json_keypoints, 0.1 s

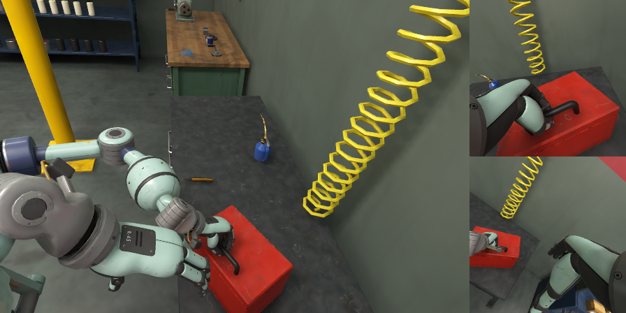R 525 -192 1403, 0 0 -100, 100 0 0, 96, tips 15 -12 123, 21 106 124, 4 106 125, -13 107 122. L 678 21 1091, 16 -21 -96, -87 -49 -4, 1, tips 16 -40 122, 21 -58 125, 4 -54 124, -12 -53 122. Camera 554 -398 1808, 21 74 -64, 98 -19 10
{"right": {"points": [525.5, -191.5, 1523.2, 467.3, -191.7, 1403.3, 583.3, -191.8, 1403.2], "thumb": [14.9, -12.0, 123.1], "index": [21.1, 105.6, 124.2], "middle": [3.9, 106.3, 125.3], "ring": [-12.5, 106.7, 121.6]}, "left": {"points": [658.6, 46.3, 1206.4, 668.8, 16.0, 1090.2, 687.5, 26.5, 1091.1], "thumb": [15.5, -39.7, 122.4], "index": [20.7, -58.5, 125.0], "middle": [3.9, -53.9, 124.4], "ring": [-12.4, -53.0, 121.9]}}

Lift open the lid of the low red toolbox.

{"right": {"points": [524.5, -191.7, 1523.6, 466.5, -191.8, 1403.6, 582.5, -191.9, 1403.6]}, "left": {"points": [662.1, 49.0, 1222.4, 673.3, 19.0, 1106.3, 690.7, 28.8, 1107.2], "thumb": [17.5, -53.6, 116.7], "index": [20.1, -48.1, 121.4], "middle": [4.1, -50.3, 122.5], "ring": [-12.5, -51.0, 120.9]}}
